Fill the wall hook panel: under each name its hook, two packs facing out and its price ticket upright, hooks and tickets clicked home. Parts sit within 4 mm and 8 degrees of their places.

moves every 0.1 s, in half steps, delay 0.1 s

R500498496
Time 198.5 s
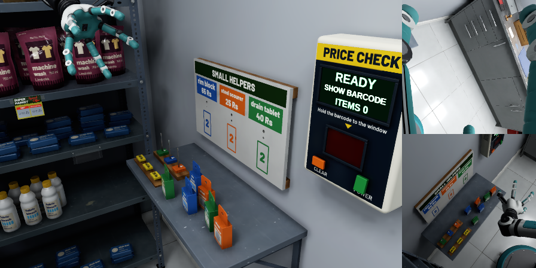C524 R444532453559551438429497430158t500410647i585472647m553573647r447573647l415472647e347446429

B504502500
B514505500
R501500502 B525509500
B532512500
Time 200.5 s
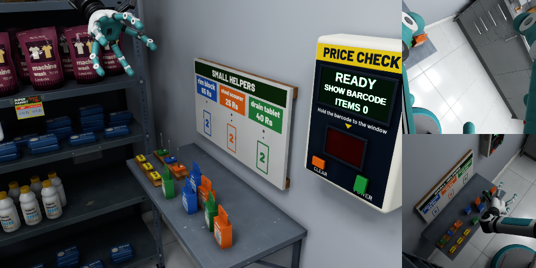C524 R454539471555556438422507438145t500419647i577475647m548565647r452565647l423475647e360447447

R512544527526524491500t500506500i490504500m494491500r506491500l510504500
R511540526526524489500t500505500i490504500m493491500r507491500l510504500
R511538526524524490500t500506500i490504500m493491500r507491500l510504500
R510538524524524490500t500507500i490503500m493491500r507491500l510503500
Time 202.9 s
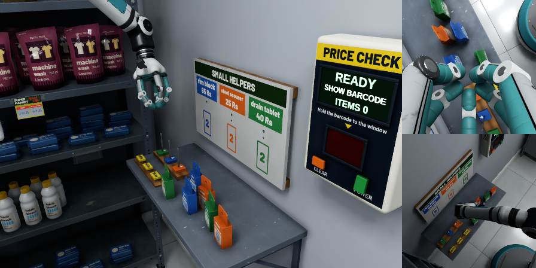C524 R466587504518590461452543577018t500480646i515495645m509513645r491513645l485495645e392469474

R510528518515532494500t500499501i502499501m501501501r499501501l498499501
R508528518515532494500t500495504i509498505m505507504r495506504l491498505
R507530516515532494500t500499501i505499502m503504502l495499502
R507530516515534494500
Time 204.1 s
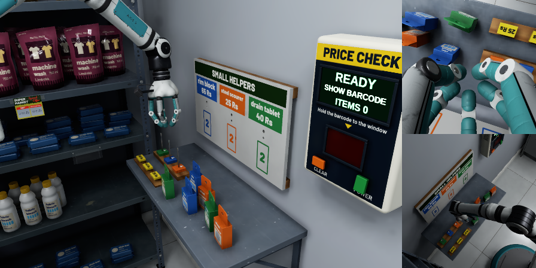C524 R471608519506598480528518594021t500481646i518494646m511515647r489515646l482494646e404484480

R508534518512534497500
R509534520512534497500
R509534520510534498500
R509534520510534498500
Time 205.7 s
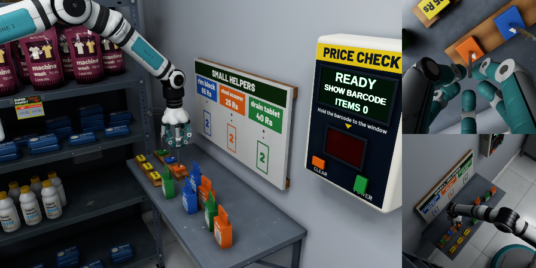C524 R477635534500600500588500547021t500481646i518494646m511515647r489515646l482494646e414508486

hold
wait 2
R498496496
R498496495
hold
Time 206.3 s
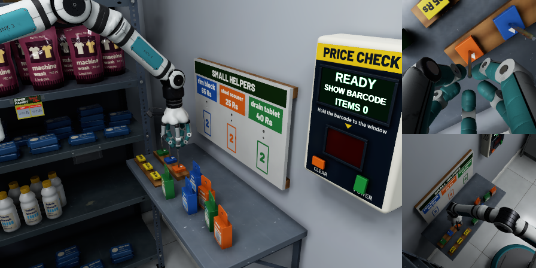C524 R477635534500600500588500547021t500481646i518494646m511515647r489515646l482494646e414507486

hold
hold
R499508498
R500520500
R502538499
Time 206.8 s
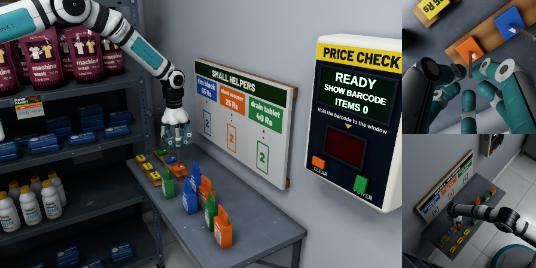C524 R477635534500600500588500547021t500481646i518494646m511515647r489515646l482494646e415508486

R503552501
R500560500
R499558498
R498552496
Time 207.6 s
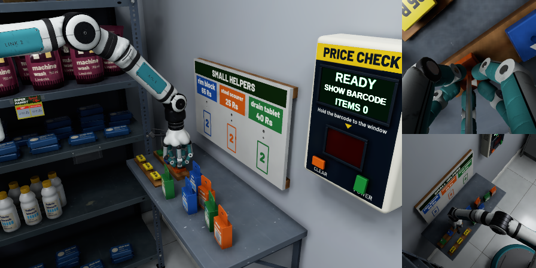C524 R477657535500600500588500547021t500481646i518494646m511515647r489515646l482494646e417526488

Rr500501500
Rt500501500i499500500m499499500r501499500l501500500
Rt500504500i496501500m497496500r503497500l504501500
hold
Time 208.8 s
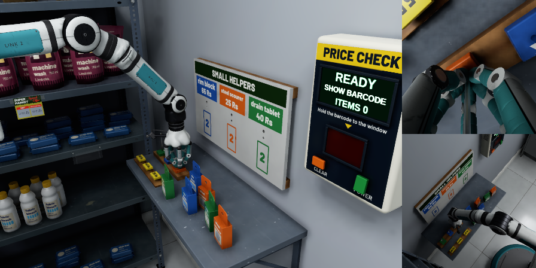C524 R478657535501600500588499547006t500487647i511496648m506508649r493508649l489496648e417526488

Rt500518490i477509482m486482481r515481481l523509482
Rt500525484i467512467m479472466r521472466l533513467
Rt500526481i465513464m477471461r523470463l535513463
Rt500525482i467511468m479473467r521474469l535511467
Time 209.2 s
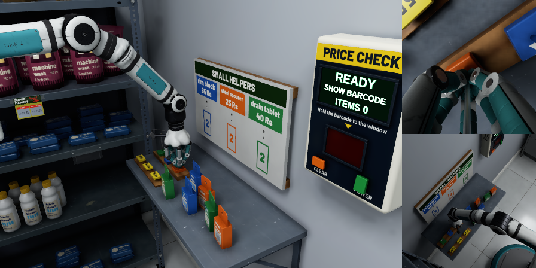C524 R478657535500600500588500547000t500490646i507497647m504504647r496505647l492498647e417527488

Ri468511470m480473469l534508469
Rm480473470l534508470
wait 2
R498492496
R498480496502498499500
R504458494506498493500t500524482i468510471r520473471l534506470
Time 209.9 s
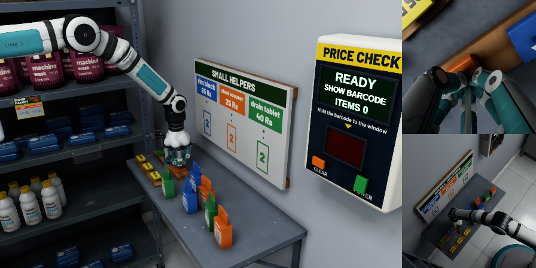C524 R478657535500600500588500547000t500491646i507497647m504505647r496505646l492498647e417526488

R507444491511500484500
R515442485516500478500
R522446480519500474500
R526452480518500472500
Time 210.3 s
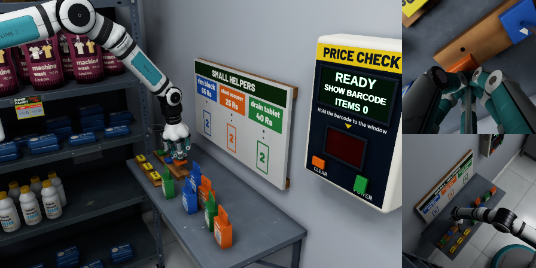C524 R480647533511599508587487547000t500491645i508497647m504505647r496505646l492498647e416512486

R526456480519500470500t500525481m480473471r520474471
R526460480519500470500
R528462479518502470500
R526464480518502470500
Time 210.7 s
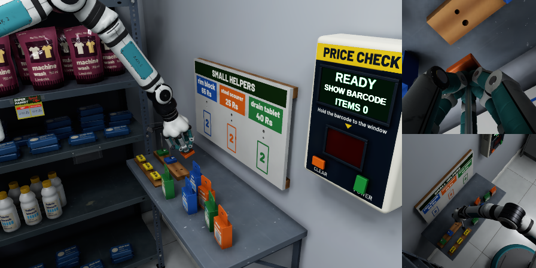C524 R486637530532592522581461543000t500491645i508497647m504505647r496505646l492498647e415499480

R526464480519500470500
R526466480517500469500
R527466482517502469500
R526468480517502469500
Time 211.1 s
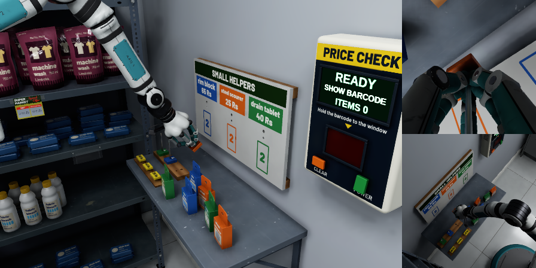C524 R493630526552578534570438536000t500491645i508497647m504505647r496505646l492498647e414494476

R526468480517502469500t500526480i468509472m481473471r520474472l534505471
R527468482517502469500
R527470482517502469500
R527470482516502467500
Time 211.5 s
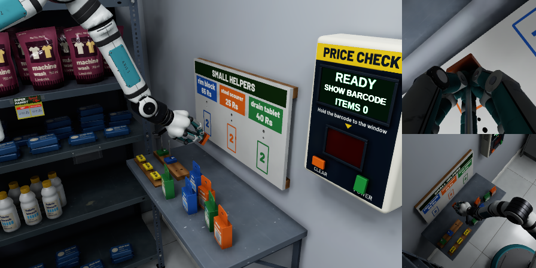C524 R501621522571557542551418524000t500491645i508497647m504505647r496505646l493498647e417495473

R528470484516502467500
R528470484516502467500
R528470484516502467500
R529470485516502467500
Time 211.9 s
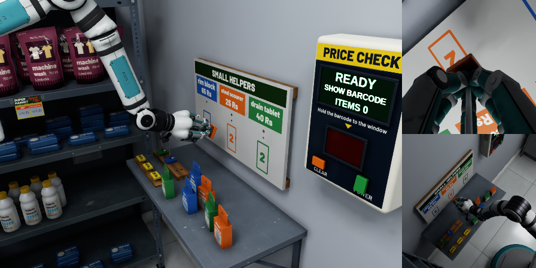C524 R507614519583532546529405513000t500491645i508497647m504505647r496505646l493497647e421501472

R529472487515502469500t500526479i468508472m481473472
R528478490514502472500
R524482494511502476500
R516488497507500482500
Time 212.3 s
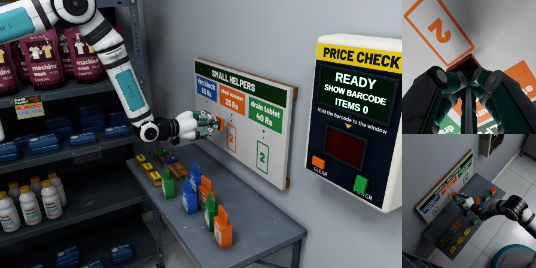C524 R513609517587510547510401503000t500491645i508497647m504505647r496505646l493498647e424508471

R510492498506500489500
R504496498
Rt500527478r520475473
R499498498499500498500
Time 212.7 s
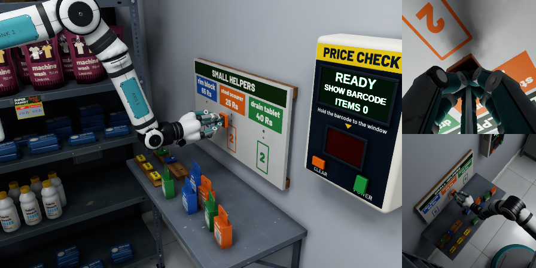C524 R516607517588500547501400499000t500491645i508497647m504505647r496505646l493498647e425513471

hold
hold
hold
R502496499
R507494501499498498500
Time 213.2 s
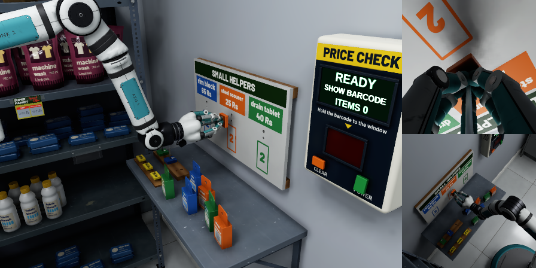C524 R516607517588500547500400499000t500491645i508497647m504505647r496505646l493498647e426513471

R508496503
R508498503
R509498505
R509498505
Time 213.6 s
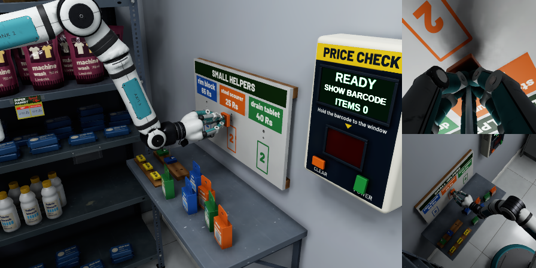C524 R518607518588499548499400500000t500491645i508497647m504505647r496505646l493498647e426514470

R508498503t500528477i468507473m482474473l534504471
R508498503
R508498503
R508498503
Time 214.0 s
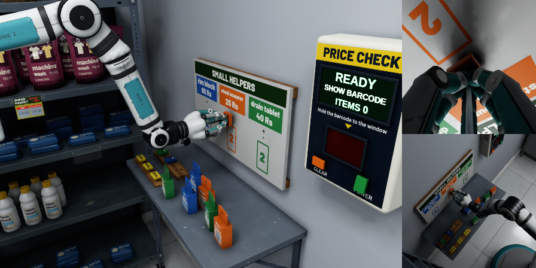C524 R520607519588499548499400500000t500492645i508497647m505505647r496505646l493497647e426515471

R508498503
R508498503
R508498503
R513498505
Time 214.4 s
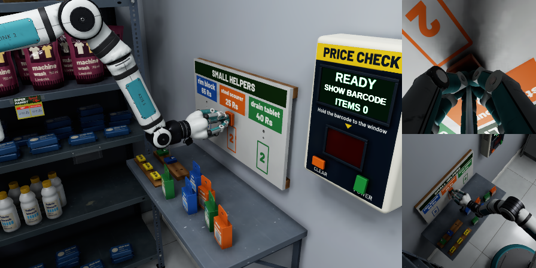C524 R522607520588499548499400500000t500492645i508498647m505505647r496506646l493497647e426516471

R517498508
R522496510t501528476i468506473r520475474
R523498512t500523483i467511469m479472468r520472469l533511469
R528498514
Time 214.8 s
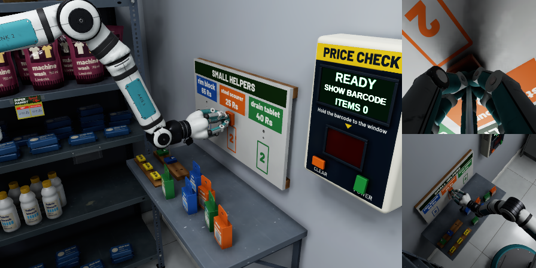C524 R522607520588499548499400500000t500492645i508498647m505506647r496506646l493498646e426517471

R531498517
R504504500
hold
hold
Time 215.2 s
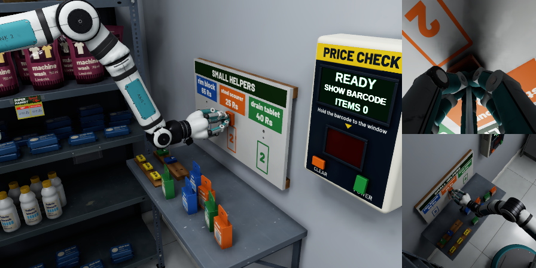C524 R522607520588499548499400500000t500492645i508498646m504506646r496506646l493498646e426517471

hold
hold
hold
R504502500
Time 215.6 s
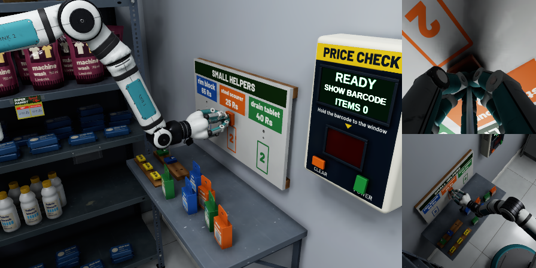C524 R522607520588499548499400500000t500492645i508498646m504506646r496506646l492499646e426517471

R502502499
hold
hold
R499498498500500500500
hold
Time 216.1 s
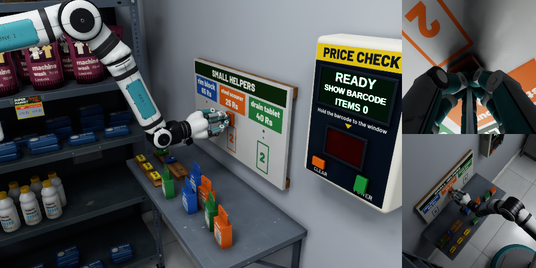C524 R522607520588499548499400500000t500492645i508498646m504506646r496506646l492499646e426516471

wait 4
Ri468510469m478471468r521472469l533510469
Rt500522483i468510470m478471469r522472470l532509470
Rt500521483i469510470m477471469l531509470
Ri470510470m478471469r523472470l530509470
Rr524472470
Rt500521483i471510470m479472469l529509470
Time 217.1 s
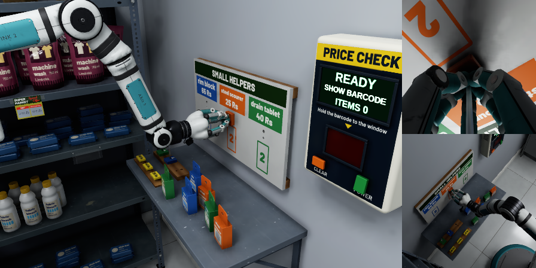C524 R522607520588499548499400499000t500491644i508498645m505505646r496505646l492498646e426516471

Rt500517487i477509478m483477477r522477478l523508478
Rt500505495i494503494m492491493r513490493l506503493
Rt500497500i506500501m498500500r505500500l493500502
Ri506500501m497501500l492500502
Rt500497500i506501501m497501499r503501499l492501502
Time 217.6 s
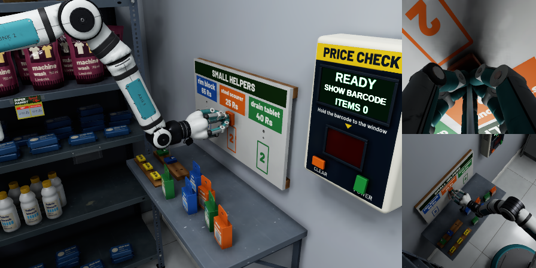C524 R522607520588499548499400500004t500489644i513496646m508507648r497507648l488497645e426516471

Ri505501500m497500498r502500498
Rt500494501i507500500m500504498r499504498l495498500
Rt500494501i507499500m502506498r498506498l496497500
R500498500t500496502i504498501m501505499
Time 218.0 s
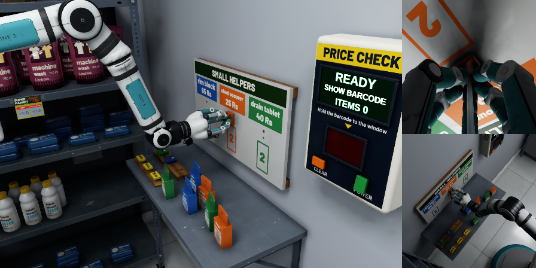C524 R522607520588499548499400500010t500485645i519497646m509509647r495509647l482497646e426516471

R491498493t500496501i503498501m502505500r497507500l497498501
R479498487499500503500t500498501i500498500r496505500l499498501
R468498481496500511500i499499500r497502500
R457498477493502518500
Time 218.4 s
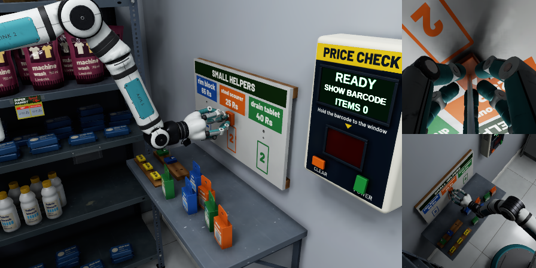C524 R519607519588501548501400501021t500480646i522494647m511514647r492515646l480494647e426515471

R448494470490502526500i498500500m500501500l501500500
R438492468489502531500t500501500r499500501
R430488469488502533500i498500500l501500500
R425484474489500535500r499500500l501500500
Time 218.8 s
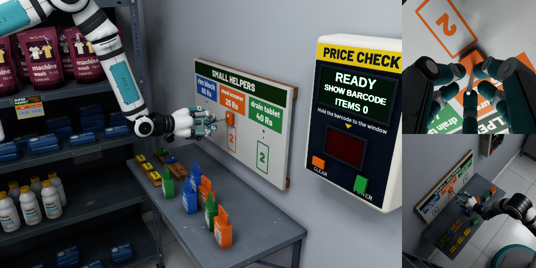C524 R505607512585526546525404509022t500481646i520494647m511515647r491516647l480494647e419495468

R418476483489500535500r499500500
R413466495487498534500i499500500
R412456508488496532500l501500500
R414448518489494531500i499500500r499500500
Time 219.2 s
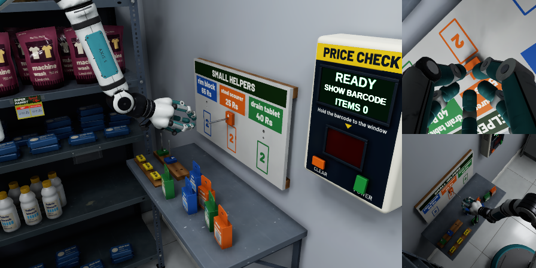C524 R489602510576548543545412517022t500481646i519494647m511515647r490515647l481494647e410479466

R420442531490492528500
R427438538491492526500
R431442547491492524500
R434448559491490524500
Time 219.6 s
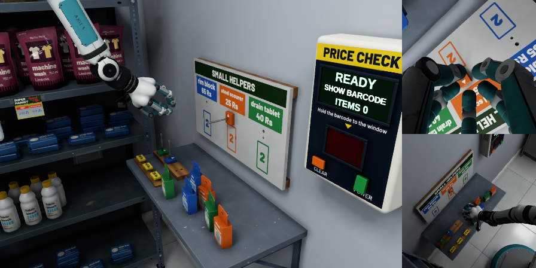C524 R469589518561567543562426527022t500481646i518494647m511515647r489515647l482494647e387460461

R440466572489488524500
R449486583487488525500
R465510590483490527500
R479530592482492528500
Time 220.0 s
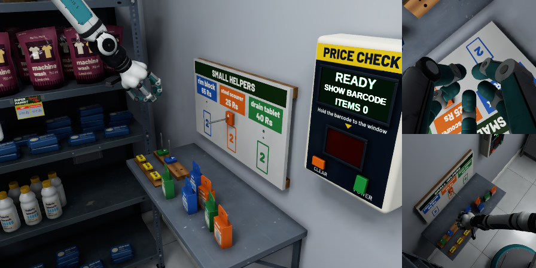C524 R458585533546579540571440537022t500481646i518494647m511515647r489515647l482494647e381457463

R489548590482496528500
R496558585481498526500
R501564578480500524500
R505568572480500524500
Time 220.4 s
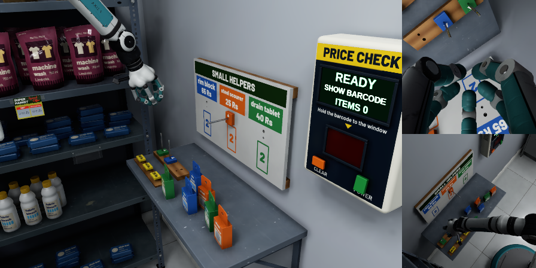C524 R456597553527592528580462547022t500481646i518494647m511515647r489515647l482494647e388468477

R506574563482502523500
R505578557483502521500
R504582549482502519500
R504586540483504516500
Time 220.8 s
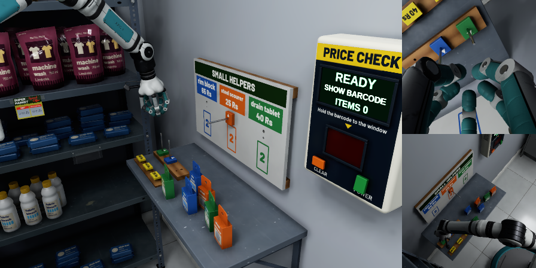C524 R457615567511599513585484550022t500481646i518494647m511515647r489515647l482494647e397489493

R503582527486506513500
R503574516490504511500
R502554505492502508500
R502532499495502504500
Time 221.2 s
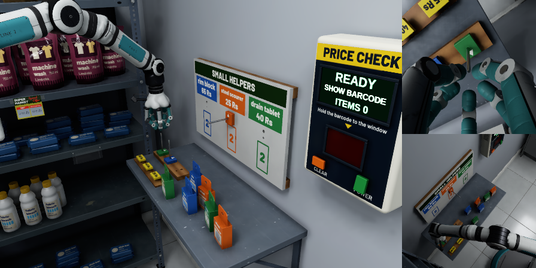C524 R457633572501600501588499548022t500481646i518494647m511515647r489515647l482494647e402515502

R499512498
hold
hold
R501498497
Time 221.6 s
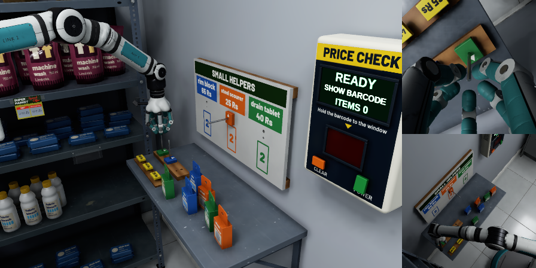C524 R457636572500600500588501547022t500481646i518494647m511515647r489515647l482494647e402522503

hold
R501500497
R501508497
R500522496
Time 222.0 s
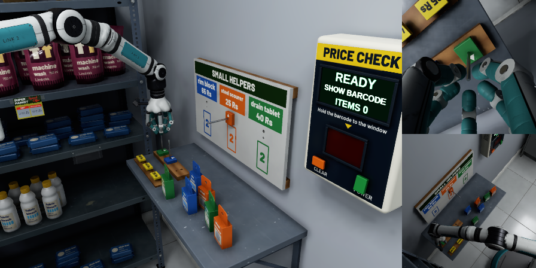C524 R457637572500600500588500547022t500481646i518494647m511515647r489515647l482494647e402522503

R500540496
R498552496
R498556496
R499554498
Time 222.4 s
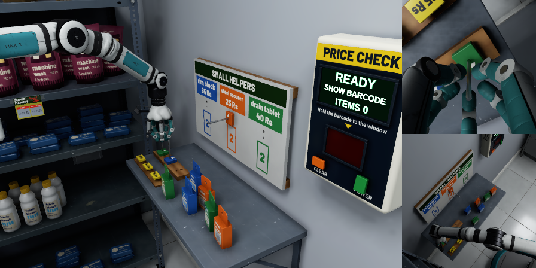C524 R458647572500600500588501547022t500481646i518494647m511515647r489515647l482494647e403530503

R498548496
R498538496
R499526498
R498514496
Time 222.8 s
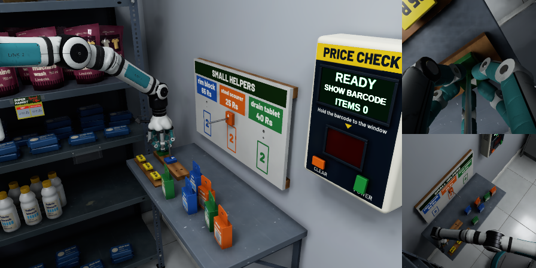C524 R458657572500600500588501547022t500481646i518494647m511515647r489515647l482494647e403541503

R498504496
Rt500502500i497501500m498498500r502498500l503501500
Rt500504500i495502500m497496500r503496500l505502500
Rt500504500
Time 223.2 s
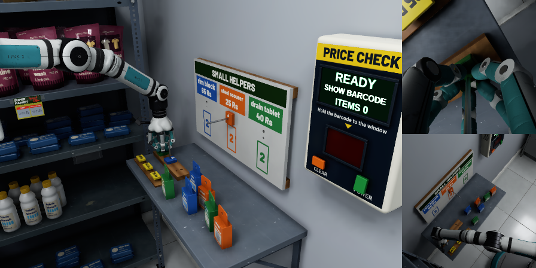C524 R458658572500600500588500547020t500482646i518494647m510515647r490515647l482494647e403543503

Rt500504501i495502500m497495500r503495500l505502500
Rt500504501i495502500m497495500r503496500l505502500
Rt500505500i495502500m497495500r503496500l505502500
Rt500506499i494502499m496495499r504495499l506502499
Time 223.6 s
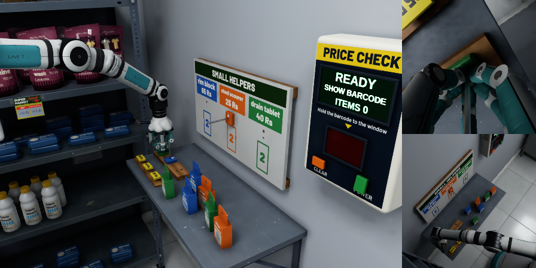C524 R458657572500600500588500547009t500487647i512496647m507510647r493510647l488496647e403543503

Rt500506499i493502500m495494501r504494501l507502500
Rt500501499i492503501m495493501r505493501l507503501
Rt500506497i490504498m494492498r506492498l507503496
Rt500516490i480507484m488483483r513484483l520508484
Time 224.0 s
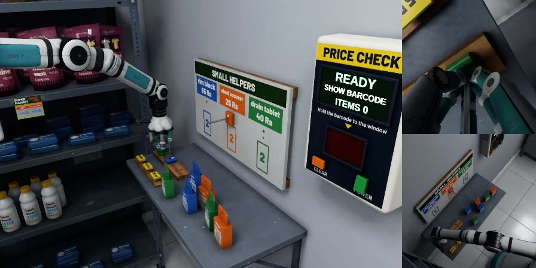C524 R458657573500600500588500547004t500488648i510496651m506507651r494507651l490495651e403543503

Rt500524484i469512470m480474469r520474469l532512470
Rt500527480i465513464m478471463r523471464l536513466
Ri468510469m481473469r520472469l535510469
Rt500524482m481473471l534508470
hold
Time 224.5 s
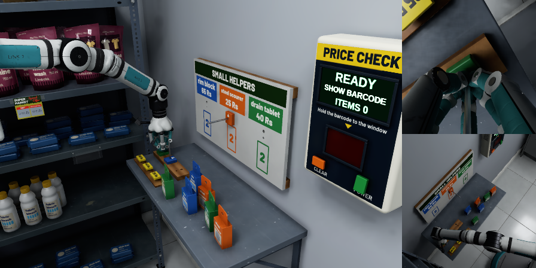C524 R458658572500600500588500547000t500491646i507498646m504505646r496506647l492498647e403544503

hold
R500490496
R500476496502500499500
R500450496505498496500
R500426491505496491500
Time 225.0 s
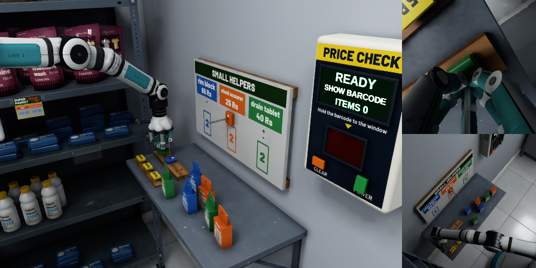C524 R458656572500600500588500547000t500491646i507498646m504505646r496506647l492498647e403540503

R503410481508494488500
R509406470509494485500t500525482m481474472r519472470l534507470
R519410453512496482500
R526420439514496481500
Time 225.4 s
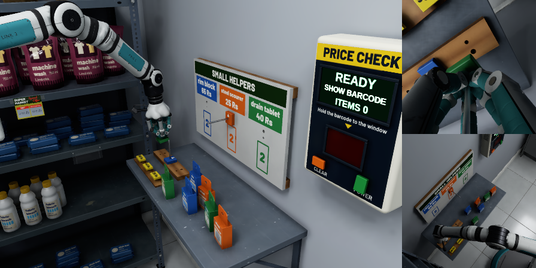C524 R460636568511599507585487551000t500491646i507498646m504505646r496506647l492498647e402507499

R532436423514498483500
R537452414514500481500
R539466409514502481500
R541474408514502483500i468508471r518471470l535506470
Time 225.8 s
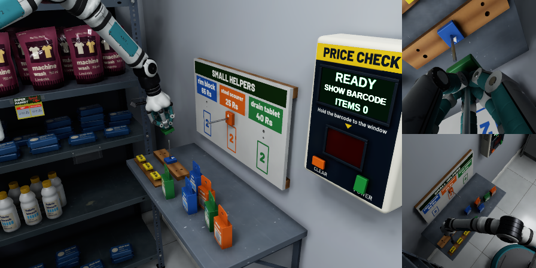C524 R467624554523596517582471549000t500491646i507498646m504505646r496506647l492498647e402492490

R543480405515502480500
R548484405516504478500
R549484407516504478500t500525481m481475473l535506469
R552484410517504475500
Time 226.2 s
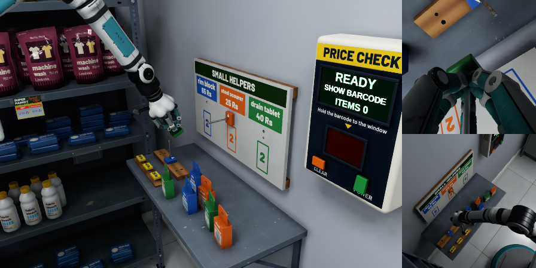C524 R477619534538588528577453543000t500491646i507498646m504505646r495505647l492497647e404482478

R557484410517506473500
R559484411517506473500
R559484415516506471500
R560486417518506470500
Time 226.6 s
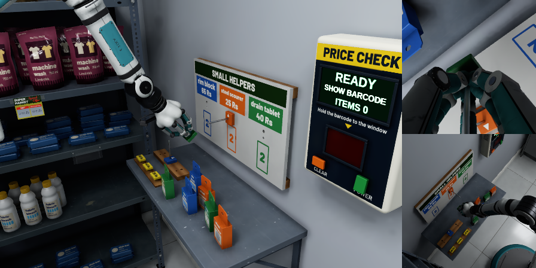C524 R490615515555575537567434533000t500491646i507498646m504505646r495505647l492497647e410480467

R563486420518508470500
R564486422517506469500m481476474
R568486425516506467500
R567488429516506467500
